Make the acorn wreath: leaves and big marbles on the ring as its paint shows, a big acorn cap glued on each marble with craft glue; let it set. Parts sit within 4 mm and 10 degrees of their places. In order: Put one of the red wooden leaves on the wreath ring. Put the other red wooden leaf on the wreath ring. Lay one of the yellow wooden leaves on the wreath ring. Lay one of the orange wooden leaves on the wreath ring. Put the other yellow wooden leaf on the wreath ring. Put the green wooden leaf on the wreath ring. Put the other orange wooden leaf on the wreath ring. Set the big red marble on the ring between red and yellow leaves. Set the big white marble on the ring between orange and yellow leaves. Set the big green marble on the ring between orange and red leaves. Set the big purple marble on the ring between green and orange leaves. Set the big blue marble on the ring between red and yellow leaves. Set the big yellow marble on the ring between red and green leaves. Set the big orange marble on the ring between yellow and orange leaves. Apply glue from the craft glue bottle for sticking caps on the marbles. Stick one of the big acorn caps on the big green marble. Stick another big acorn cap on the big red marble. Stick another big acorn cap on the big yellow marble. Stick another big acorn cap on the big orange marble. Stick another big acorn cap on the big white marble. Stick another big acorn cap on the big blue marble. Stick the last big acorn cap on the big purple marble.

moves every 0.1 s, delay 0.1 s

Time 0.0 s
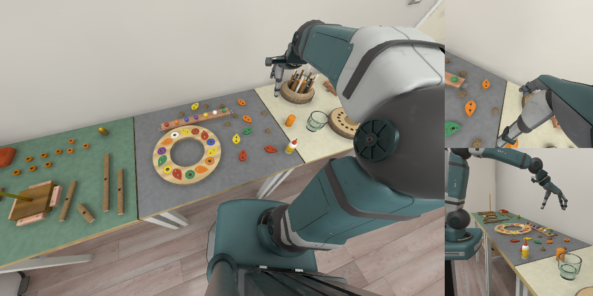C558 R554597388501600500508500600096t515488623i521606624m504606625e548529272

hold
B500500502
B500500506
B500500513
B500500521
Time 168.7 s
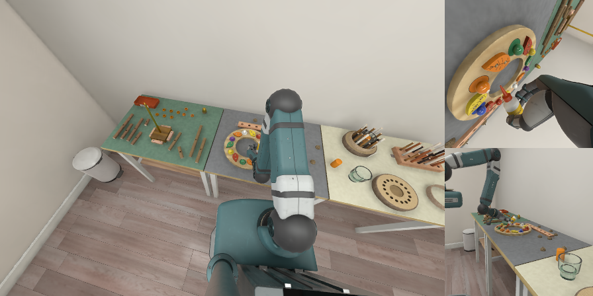C558 R554694373559530575419523555026t515524624i524565625m507566625e546582341

R458500496500489500500t502509498
R465502497500491500500
R478506498500494500500
R490509499
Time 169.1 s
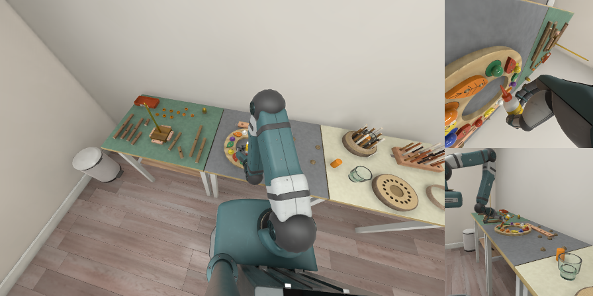C558 R538694372547530583412523542026t516524624i524565626m507566625e534582340

R497507499
hold
hold
hold
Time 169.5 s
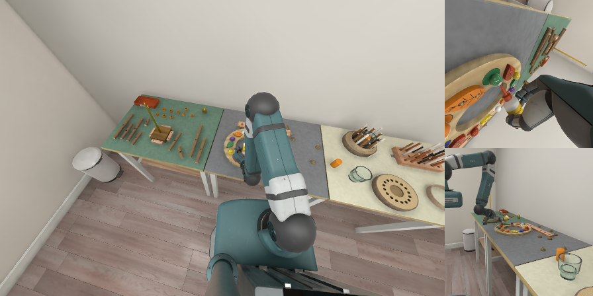C558 R535696371545530584411523540026t516524624i524565626m507566625e532585341

R496496503500499500500
R492492508500498500500
R485492515500497500500
R478494521500496500500
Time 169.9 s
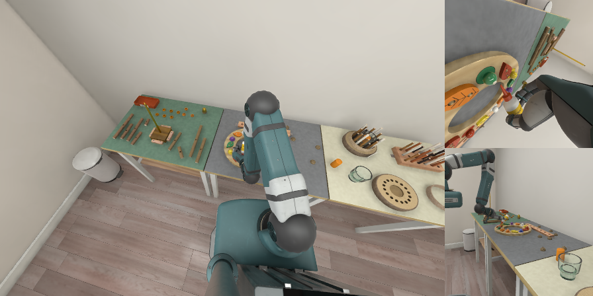C558 R533694374544530585410523538026t516524624i524565626m507566625e531583340

R471497527500495500500
R468499530500494500500
R470500527500495500500
R475502522500496501500
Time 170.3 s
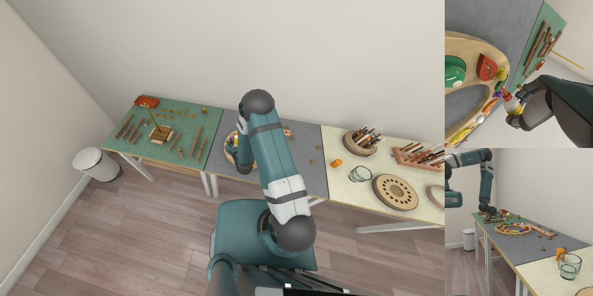C558 R521693385538529588408523532026t516524624i524565626m507566625e527579337

R485506513
R493509505
R498507500
hold
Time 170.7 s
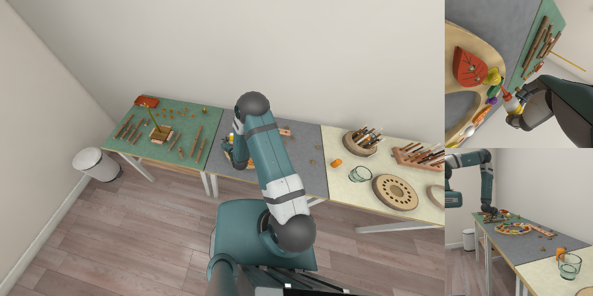C558 R516696390535530589407522529026t516524624i524565626m507566625e524581337

hold
hold
R501495507
R502491517500501499500
R505491532499503500500
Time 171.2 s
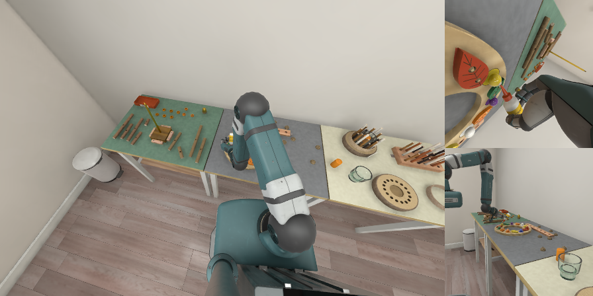C558 R516696391535530589407522529026t516524624i524565626m507566625e524581337

R507495543499504500500t499509498m499496499
R507498548500504500500
R506501545500503500500
R504506530500502500500
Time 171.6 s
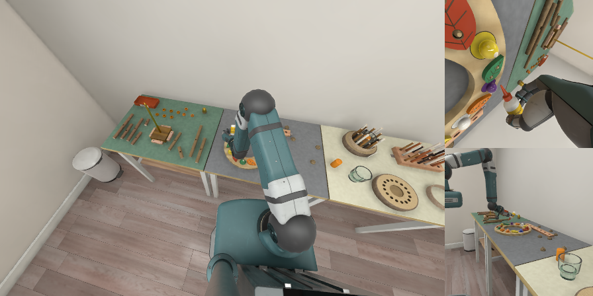C558 R518693407539530587409523534026t515524624i524565626m506566626e527580338

R502510515
R501508504
hold
hold
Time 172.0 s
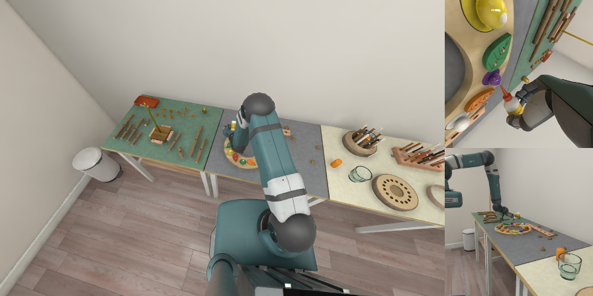C558 R520696415541530586409523536026t515524624i524565626m506566626e529584340

hold
R503495502500501500500
R509492506500502500500
R519491511500504500500
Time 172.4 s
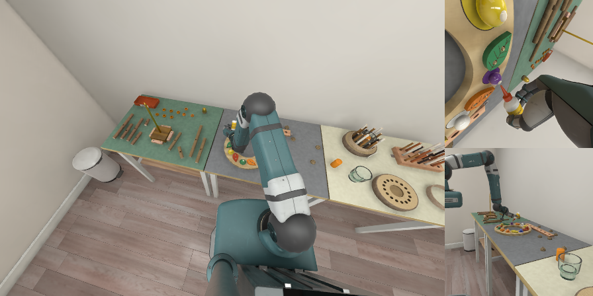C558 R521695416542530586410523536026t515524624i524565626m506566626e529584340

R528494516500506500500
R535497520500507500500
R538499522500508500500
R536501520500507500500
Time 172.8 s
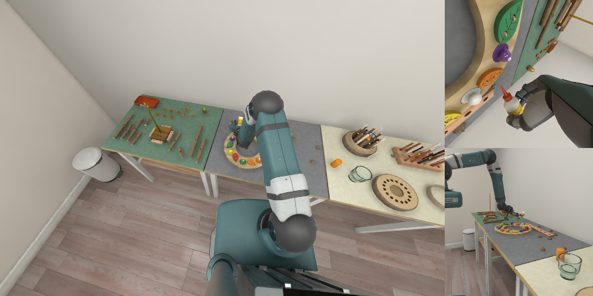C558 R532693422549530582413523544026t515524624i524565626m506566626e535583340

R530503517500506500500
R518506510t502509498
R508509504
R501507500
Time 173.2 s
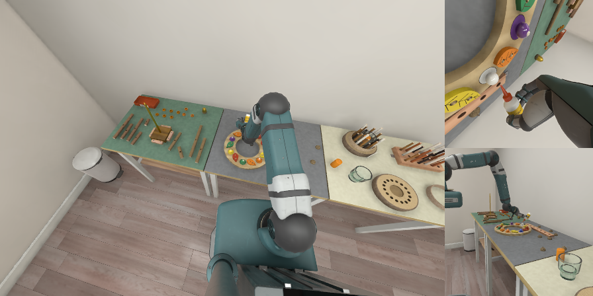C558 R543695428554530578416523549026t515524624i524565626m506566626e541586342

hold
R500500499
hold
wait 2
R505495498500501500500t500509498
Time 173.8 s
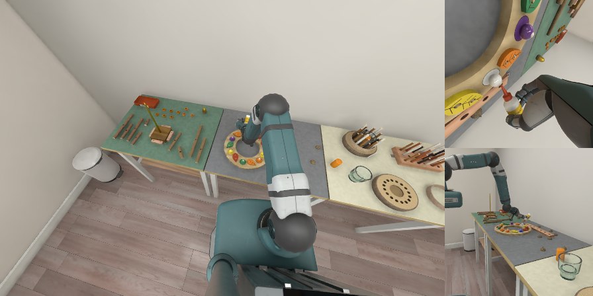C558 R543696428554530578416523549026t516524624i524565626m506566626e541588343

R511492496500502500500
R521491493500504500500
R531494490500505500500
R538497487500507500500
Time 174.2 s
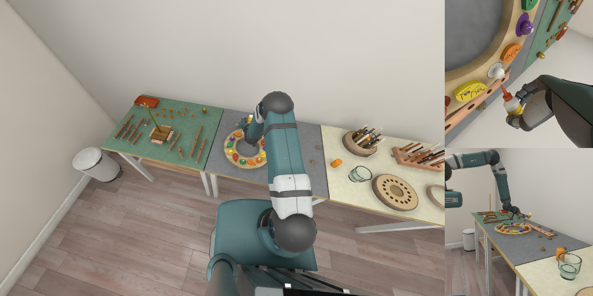C558 R549693426557530576418523552026t516524624i524565626m506566626e543585342

R542499486500508500500
R540501487500507500500
R533503489500506500500
R521506493500504500500
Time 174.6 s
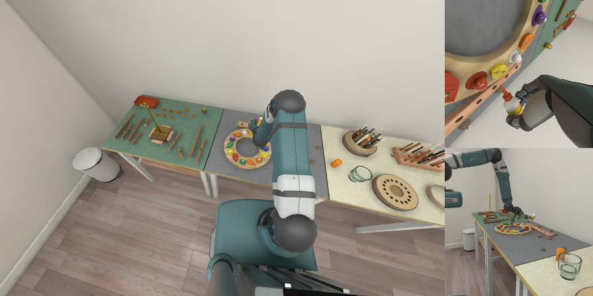C558 R565693420564530570423523560026t516524624i524565626m506566626e551583341

R510509497
R503507499
hold
R500500500
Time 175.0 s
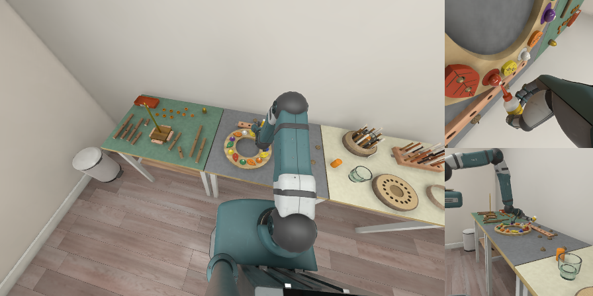C558 R569696419566530569425523562026t516524624i524565626m506566626e554585342

hold
R500499499
R502496496
R504492490500501500500
R507492480500502500500
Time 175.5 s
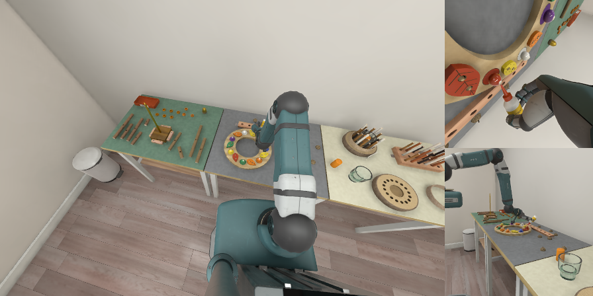C558 R569695418566530569425523562026t516524624i524565626m506566626e554584342

R511494471500503500500t499508498
R514497464500504500500
R516498460501504500500
R515501463501504499500
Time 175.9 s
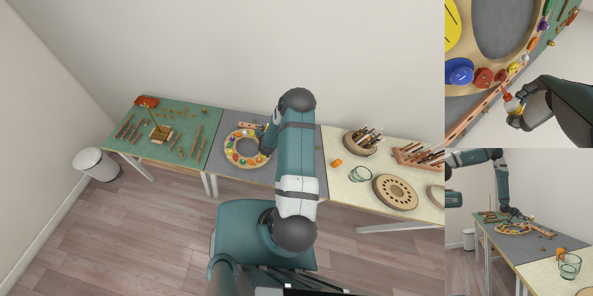C558 R573693405569530566428522565026t515524624i524565625m506566626e556580340

R513503470500503499500
R508507482500502500500
R504509492
R502507498
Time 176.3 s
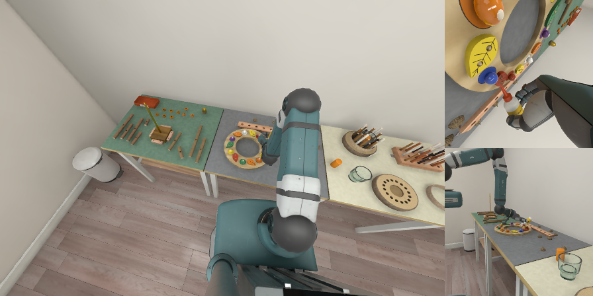C558 R577695395571530563430522568026t515524624i524565625m506566626e560580339

R501503500
hold
hold
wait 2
R502493499500501502500
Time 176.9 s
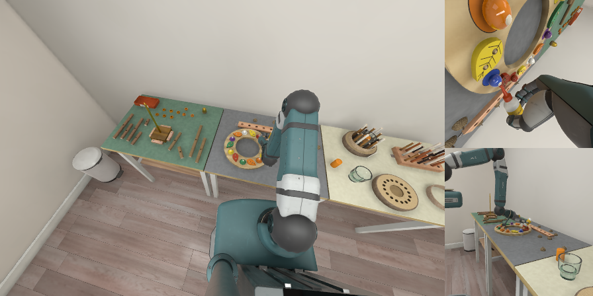C558 R578696394571530563430522568026t515524624i524565625m506566626e560582340

R504487496501503505500t501509499
R508487492502506509500
R511491489502508512500
R514496488503510514500
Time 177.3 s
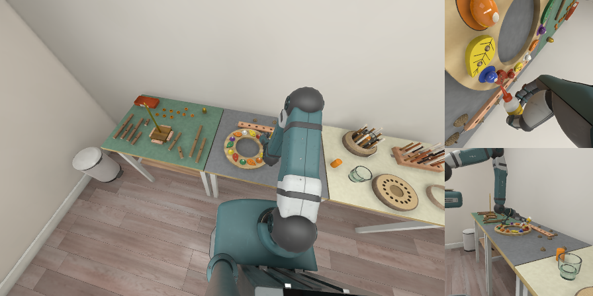C558 R579693393572534561432517571026t515524624i524565625m506566626e561578338

R515498487504511516500
R515500486504511516500
R515500486504511516500
R515500486505512516500
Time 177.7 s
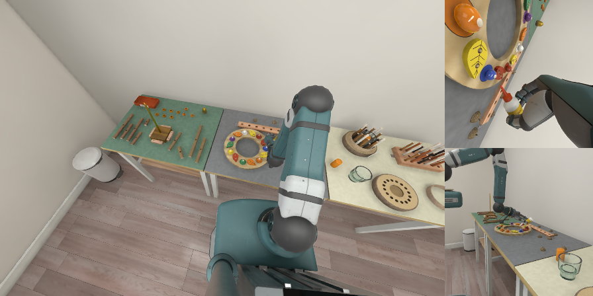C558 R585692387572547552442499581026t515524625i524565625m506566626e565575336

R516500485505512515500
R516501486505512515500
R516501486505512515500
R515501486506512515500
